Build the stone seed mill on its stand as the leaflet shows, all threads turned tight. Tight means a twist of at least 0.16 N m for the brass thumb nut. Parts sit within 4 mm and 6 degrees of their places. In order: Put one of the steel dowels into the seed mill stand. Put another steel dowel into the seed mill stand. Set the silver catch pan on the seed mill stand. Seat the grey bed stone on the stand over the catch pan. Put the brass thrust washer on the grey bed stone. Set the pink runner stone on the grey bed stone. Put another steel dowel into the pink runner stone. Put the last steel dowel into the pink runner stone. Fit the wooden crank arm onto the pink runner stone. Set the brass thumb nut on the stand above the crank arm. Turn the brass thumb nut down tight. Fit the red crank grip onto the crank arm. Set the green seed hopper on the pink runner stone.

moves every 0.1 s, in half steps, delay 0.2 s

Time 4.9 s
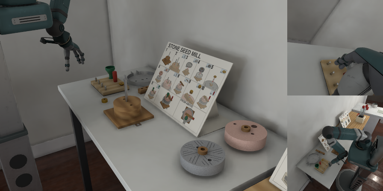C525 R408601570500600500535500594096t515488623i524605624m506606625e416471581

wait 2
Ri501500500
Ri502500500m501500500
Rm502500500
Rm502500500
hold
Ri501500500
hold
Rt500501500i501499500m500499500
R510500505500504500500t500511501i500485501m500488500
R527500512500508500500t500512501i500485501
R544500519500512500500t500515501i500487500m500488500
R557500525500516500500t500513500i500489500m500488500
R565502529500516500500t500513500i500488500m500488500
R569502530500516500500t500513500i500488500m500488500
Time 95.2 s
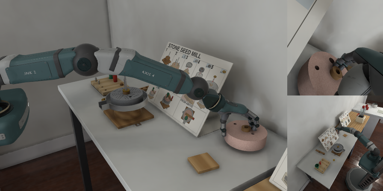C525 R578631454523597501597477503085t515495624i524593626m507597625e455558447

Rt502547497i499487502m499484499
Ri499485501
Rt502541495i499481500m500482498
hold
hold
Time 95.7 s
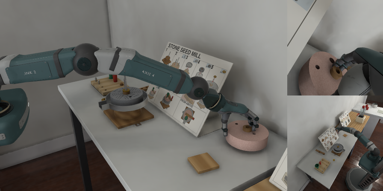C525 R578630454523597500597477503079t516500625i525593626m506595625e455558447

R500498500t501540496
R500492500
R500484500
R498474501
R495458497
R487440494501502497500
R475422487
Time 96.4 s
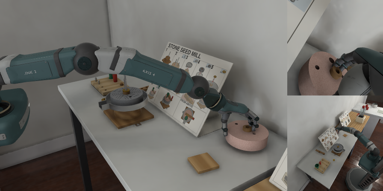C525 R578630454521598500598479503078t515500625i525593626m505594625e454556447

R461408484501502496500
R449408486t503541496i495481501m502485499
R442414492
R436424498
R434426503
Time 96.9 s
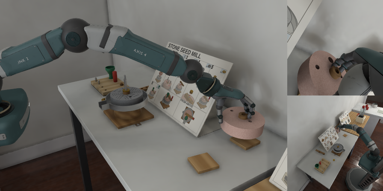C525 R569612451522598500598478502078t515500625i526593626m505593626e446531445

R427430510
R424434513499498498500
R424438517499496498500
R420442520
R420446525501496497500
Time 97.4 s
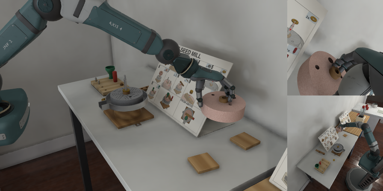C525 R550596453522598500598478503078t515500625i525593627m505593626e430510446

R418452527499494498500
R420456531499494498500
R420458533502494499500
R419460536501492497500
R418464540499492498500
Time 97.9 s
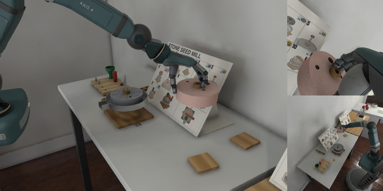C525 R529586459522598502597478507078t515500625i525593627m505593626e411497447

R419468542499490498500
R420470544501490497500
R422472543501490497500i495480500m503484498
R421474548502488499500
R422478549499486498500
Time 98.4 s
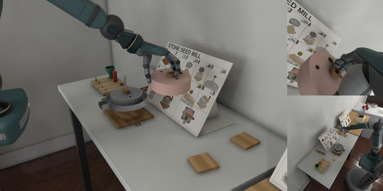C525 R508580470522598503596478515078t515500625i525593627m505593626e393489448

R423480553499484498500
R425484555501484497500
R427486558502484499500
R430490561502482499500
R433492565501480497500
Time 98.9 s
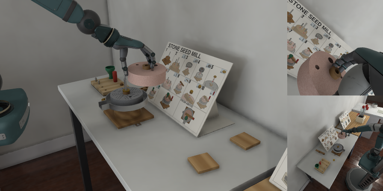C525 R488578483521598506593478528078t515500625i525593627m505593626e378486446

R439498569501480497500
R446504573502480499500
R461508572502480499500
R474510566503484497500
R487508551503488497500
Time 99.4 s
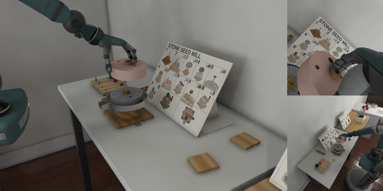C525 R472580500519598509587479544078t515500625i525593627m505593626e374486446

R495504535
R500498519
R498492507501498497500
Ri494480500m504485498
R497488499503500497500
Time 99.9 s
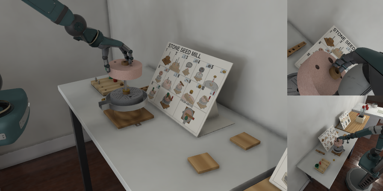C525 R471584510518598511584479551078t515500625i525593627m505593626e378487449

hold
R497490499503500497500
hold
hold
hold
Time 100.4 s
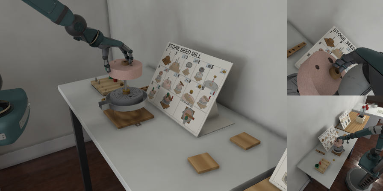C525 R470583510518598511583478551079t515499625i524593626m506593626e378487448

R499490498503500497500
R497490499503500495500
R497490497500498494500
R494490496499496492500
R494492496499496492500
